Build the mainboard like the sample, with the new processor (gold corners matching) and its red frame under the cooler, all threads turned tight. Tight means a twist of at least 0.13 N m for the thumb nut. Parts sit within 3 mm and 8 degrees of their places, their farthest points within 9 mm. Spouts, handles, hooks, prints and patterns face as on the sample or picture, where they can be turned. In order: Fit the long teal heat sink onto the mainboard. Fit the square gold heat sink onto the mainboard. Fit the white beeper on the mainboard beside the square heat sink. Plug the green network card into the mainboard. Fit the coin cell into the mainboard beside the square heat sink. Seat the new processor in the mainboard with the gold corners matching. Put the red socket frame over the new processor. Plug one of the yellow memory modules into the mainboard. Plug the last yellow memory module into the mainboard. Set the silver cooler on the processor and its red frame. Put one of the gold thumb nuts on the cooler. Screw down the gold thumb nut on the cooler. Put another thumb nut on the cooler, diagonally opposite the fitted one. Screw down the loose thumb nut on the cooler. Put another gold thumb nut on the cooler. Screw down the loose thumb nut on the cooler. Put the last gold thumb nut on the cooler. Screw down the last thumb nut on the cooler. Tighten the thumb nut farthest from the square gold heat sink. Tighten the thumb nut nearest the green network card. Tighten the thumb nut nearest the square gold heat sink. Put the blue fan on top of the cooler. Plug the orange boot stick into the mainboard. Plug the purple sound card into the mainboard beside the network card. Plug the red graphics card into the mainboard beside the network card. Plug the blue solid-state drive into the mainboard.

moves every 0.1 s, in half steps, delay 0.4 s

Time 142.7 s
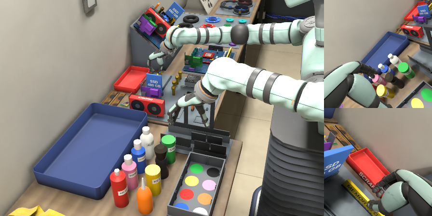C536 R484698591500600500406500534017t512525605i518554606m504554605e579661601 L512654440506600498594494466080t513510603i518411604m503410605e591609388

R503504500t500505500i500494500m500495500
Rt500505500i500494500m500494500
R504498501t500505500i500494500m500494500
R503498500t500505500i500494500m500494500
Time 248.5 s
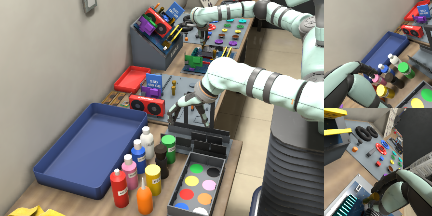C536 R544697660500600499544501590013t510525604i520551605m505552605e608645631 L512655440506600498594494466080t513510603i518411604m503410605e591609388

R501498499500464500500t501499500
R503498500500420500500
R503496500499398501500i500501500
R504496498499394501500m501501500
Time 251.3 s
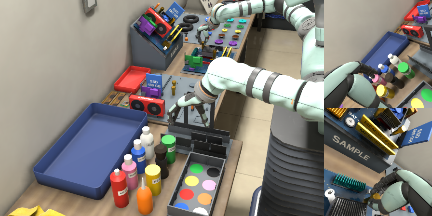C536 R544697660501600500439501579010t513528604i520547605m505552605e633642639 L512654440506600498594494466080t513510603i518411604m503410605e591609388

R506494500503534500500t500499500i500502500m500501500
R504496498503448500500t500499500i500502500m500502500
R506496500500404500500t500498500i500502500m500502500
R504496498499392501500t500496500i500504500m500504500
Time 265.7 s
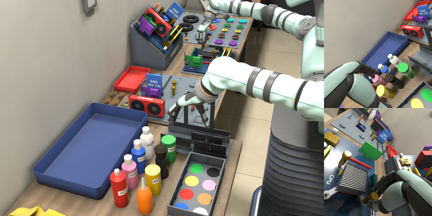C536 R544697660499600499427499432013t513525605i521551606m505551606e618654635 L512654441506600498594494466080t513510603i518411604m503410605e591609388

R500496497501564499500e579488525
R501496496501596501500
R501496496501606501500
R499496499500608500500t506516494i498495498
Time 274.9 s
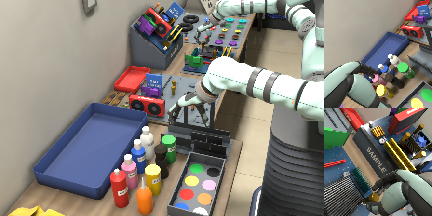C536 R544697660501600501400501505022t512522605i520556605m505557605e637646639 L513654440506600498594494466080t513510603i518411604m503410605e591609388

R501496496501574499500i500496500m500501500
R504496498501604499500i500494500e588460519
R504496498500608500500i500494500
R501498499501608501500t500506499i499497499m500496499
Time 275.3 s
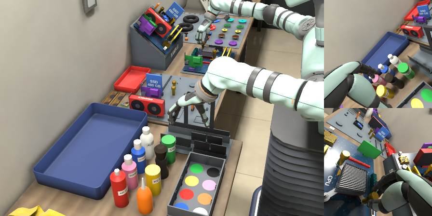C536 R545697660499600500423499436014t513526605i520553605m505551605e621654636 L512654441506600498594494466080t513510603i518411604m503410605e591609388

R499498499501608501500t501512497i498495497m500492497
R500498500500608503500t501517494i498493496m499490496
R500496503501608501500t502516494m499490496
R502496504501610501500t503512496i499496498m499491496
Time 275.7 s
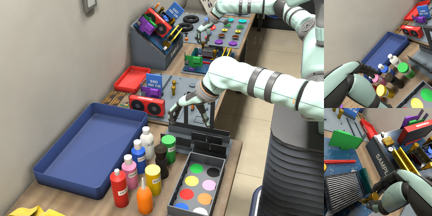C536 R545697660501600500400501498015t513524605i521549607m505553606e636646639 L513654440505600498594494466080t513510603i518411604m503410605e591609388

R502496504501610501500t505511497i499498499
R503496505501608501500t507513497m499490496
R504496504500608500500t504509498m500493498
R506496502501608499500t500502499i500499500m500499500e404502466
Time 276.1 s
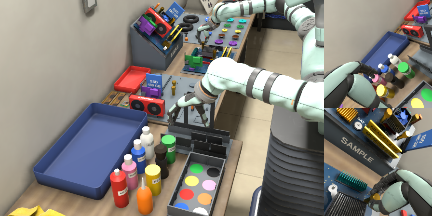C536 R544697659501600500430501571009t510527604i520546604m505552606e634642639 L512655440506600498594494466080t513510603i518411604m503410605e591609388

R504496501501582499500t498500499i501500500m500501500
R506496500503500500500t498499500i500501500m500502500
R504496498500426500500t500499500i500502500m500502500
R507496498500398500500t500498500i500503500m500503500
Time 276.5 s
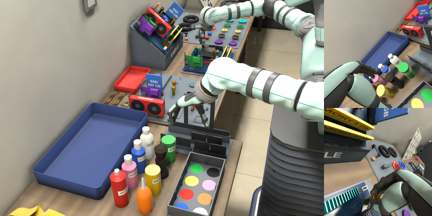C536 R544697660500600499504501600010t510526604i520546604m505552606e618645636 L512655440506600498594494466080t513510603i518411604m503410605e591609388

R504498498500392500500t501496499i500507500m500504499
R501498499500390500500t503496500i500509500
R500496497499388501500t503498500i499509500
R503496497499390501500i500504501
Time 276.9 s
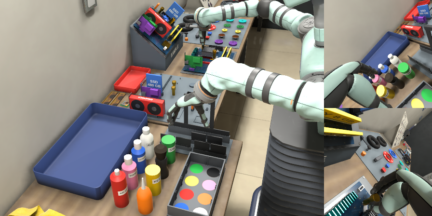C536 R544697660500600500512500599014t509524604i520548604m506554606e617645635 L512655440506600498594494466080t513510603i518411604m503410605e591609388

R504496498500390503500
R503494500499390504500t501501501
R501492501499392504500t501503501i500497500m500496500
R501494501500392503500t501505500i500495500m500495500
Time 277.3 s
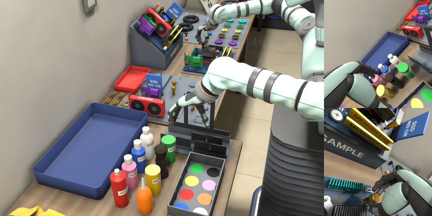C536 R544697660502600500436501577024t511521604i520557605m506558605e633643639 L512654440506600498594494466080t513510603i518411604m503410605e591609388

R501496499500390503500t501506500i500495500m500495500
R501496499499392501500t500505500i500495500m500495500
R503496497499418501500t500504500i500494500m500495500
R501496496500500500500t500499500i500494500m500495500e496494499
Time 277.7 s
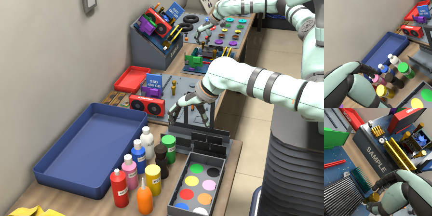C536 R545697660501600500400501505023t512522605i520557605m506557605e637646639 L513654440506600498594494466080t513510603i518411604m503410605e591609388

R500496497501574499500t500502499i499499499m500499499
R504496498503604500500t500511497i499498499m500498499
R504496498501610501500t502518495i499496498m499495497
R500496497500608503500t503519494i499493497m499491496
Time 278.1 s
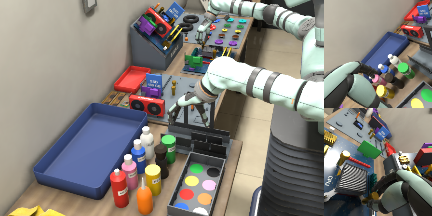C536 R545697660500600499423499436013t513526605i520551606m506551606e621654636 L512654441506600498594494466080t513510603i518411604m503410605e591609388

R497498497499608501500t504516494i498492497m499490495
R499496499499608501500t506516494m500489495
R497496500501608501500t510516494
R499496501503608500500t512516495
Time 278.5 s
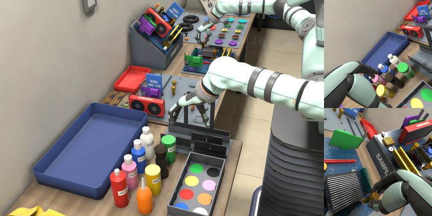C536 R545697660501600500400501498011t511527604i520550605m506552606e636646639 L513654440505600498594494466080t513510603i518411604m503410605e591609388

R500494500503608500500
R499494499503608500500t514516495m498492497
R496494496503608500500t510510498i499495499m499497499e406508473
R494494495501608498500t502501500i500499500m500502501
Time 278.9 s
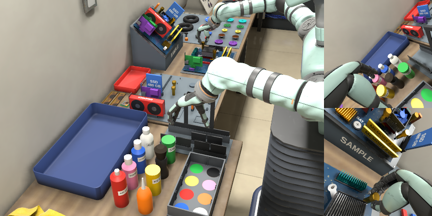C536 R544697660501600499430501571009t505529603i520548605m506551605e635642639 L512654440506600498594494466080t513510603i518411604m503410605e591609388

R493494496501596498500t500497501i500501500m501505502
R493494496501554498500t502494501i500503500m501505501
Rt504494501i500503500m501504500
R500496497500502500500t504496501i500503500m501503500
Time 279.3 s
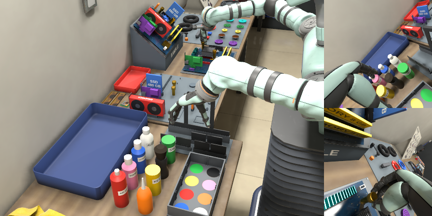C536 R545697661500600499504501600002t505532603i520549605m505544603e619644636 L513654441505600498594494466080t513510603i518411604m503410605e591609388

R501496499t505495501i500505500m500505500
Rt507494501i500505500m500506500
Rt507496501m499505500
Rt505499500m499502500
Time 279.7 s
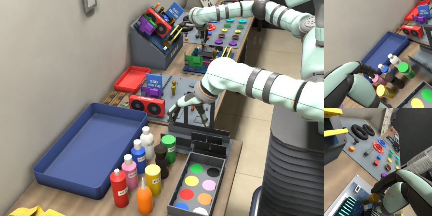C536 R544697660500600500547500588012t503527603i520551605m506552605e607644631 L512655440506600498594494466080t513510603i518411604m503410605e591609388

Rt502499500i500503500m499501500
R503494500t501499500
R503480500
R501462499t501499500m500501500
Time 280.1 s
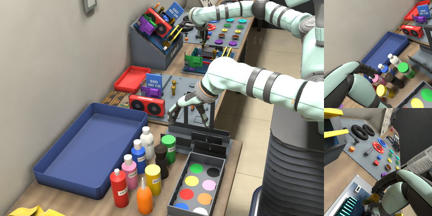C536 R544697660500600500547500588023t510521604i520556605m506558605e607644631 L512654440506600498594494466080t513510603i518411604m503410605e591609388

R498446490500494500500
R496438480500488500500
R489452467500478500500
R482472454500470500500
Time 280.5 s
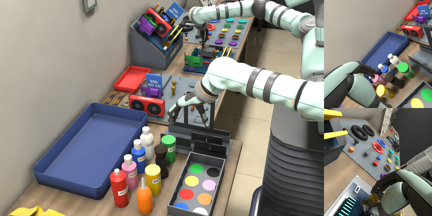C536 R544695661500600500547500588026t512521604i520559605m505558605e607643631 L512654440506600498594494466080t513510603i518411604m503410605e591609388

R478488449500466500500
R477496448500464500500
R478498446500462500500
R478498446500462500500
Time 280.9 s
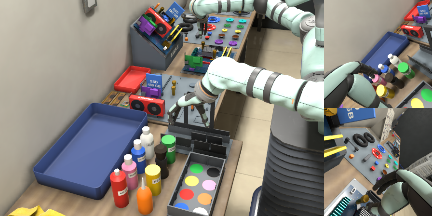C536 R542684656500600500538500593027t513520604i520559605m505559605e609638631 L512654440506600498594494466080t513510603i518411604m503410605e591609388

R478500446497464500500
R477500448497464500500
R477500448500464500500
R478498446500464500500
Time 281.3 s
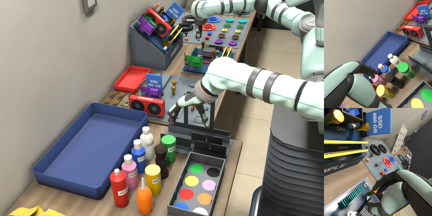C536 R537683645500600501511499599027t513520604i520559605m505559605e609638631 L512654440506600498594494466080t513510603i518411604m503410605e591609388

R478500446499464501500
R478498449499464501500
R480498447500464500500
R478500446500464500500
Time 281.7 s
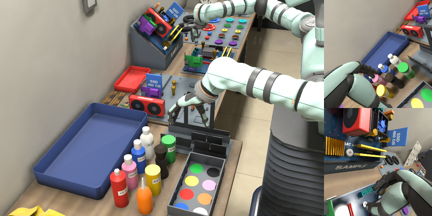C536 R531684633500600501483500599027t513520604i520559605m505559605e608640631 L512654440506600498594494466080t513510603i518411604m503410605e591609388

R477500448499464501500
R477500448499462501500
R480498447500462500500
R480498447500464500500
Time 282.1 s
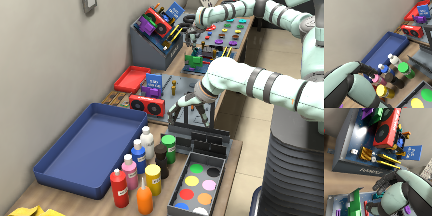C536 R526684621500600501457500590027t513520604i520559605m505559605e605642630 L512654440506600498594494466080t513510603i518411604m503410605e591609388

R478498449499464501500
R477498448499464501500
R478500446500464500500
R478500446500464500500
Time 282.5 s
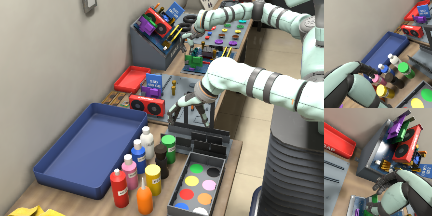C536 R521685609500600501433500574027t513520604i520559605m505559605e602645628 L512654440506600498594494466080t513510603i518411604m503410605e591609388

R478498449499464501500
R478498449497464500500
R480500447499464499500
R478500449500464500500
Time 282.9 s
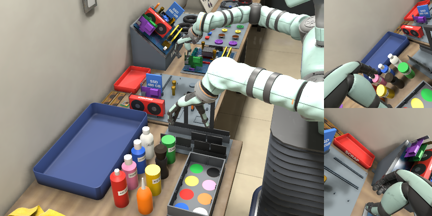C536 R515685598500600501415500553027t513520604i520559605m505559605e598648625 L512654440506600498594494466080t513510603i518411604m503410605e591609388

R480504450499464501500
R482514454499468501500
R488528465499476501500
R491536476499484501500
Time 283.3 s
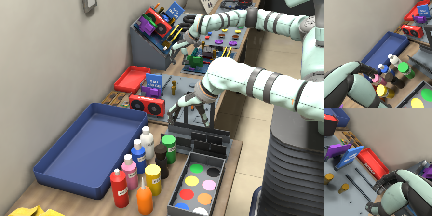C536 R510685586501600500404501528027t513520604i520559605m505559605e594651621 L512654440506600498594494466080t513510603i518411604m503410605e591609388

R496534489500490500500
R501528496
R503514500
hold
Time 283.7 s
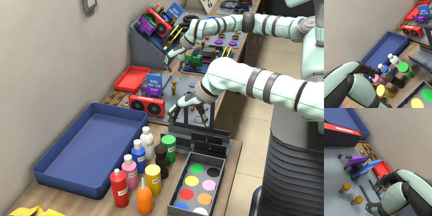C536 R505689576500600500400500504027t513520604i520559605m505559605e590655617 L512655440506600498594494466080t513510603i518411604m503410605e591609388

hold
hold
hold
hold
